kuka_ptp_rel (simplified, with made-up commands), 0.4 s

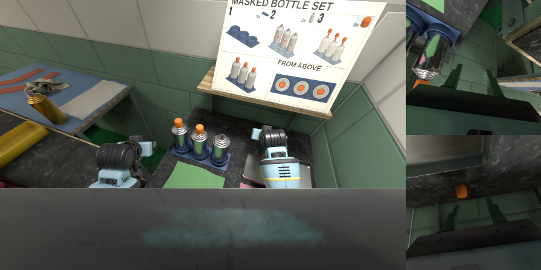R joints 18 2 -2 102 -10 -70 16, 534 -290 89, 69 -18 -70, 24 97 -1, 58. L joints 6 2 -5 132 -2 -87 4, 422 235 155, 70 0 -72, 0 100 0, 50. Torso joints 519. Base. Camera 85 0 637, 63 0 -78, 0 -100 0

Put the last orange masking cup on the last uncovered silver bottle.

R: PTP_REL {A1 1.62, A2 -0.11, A3 2.77, A4 -6.44, A5 -3.45, A6 3.90, A7 4.21}
